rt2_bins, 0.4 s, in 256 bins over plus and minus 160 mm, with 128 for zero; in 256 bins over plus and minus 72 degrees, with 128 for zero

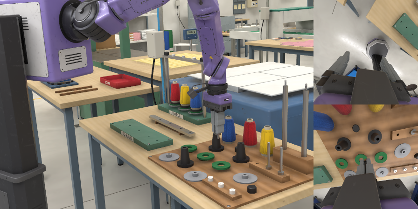R 365 -472 108, 0 -1 -100, -43 -90 0, 7. L 360 330 364, 0 0 -100, 0 -100 0, 94. Base. Camera -784 -1088 534, 77 58 -25, 59 -81 -6

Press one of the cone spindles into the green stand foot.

0 144 202 133 128 128 128 255 128 128 128 128 128 128 0 128 128 128
